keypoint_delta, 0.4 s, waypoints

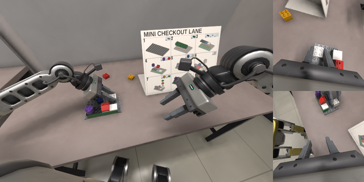R 99 265 173, -59 81 -1, -2 0 100, 48. L -118 339 295, 63 77 14, 22 0 -97, 30. Base. Camera 372, 0 72 70, 100 0 0

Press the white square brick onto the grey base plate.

R500500500 L500514498496502508500503489 B500500500
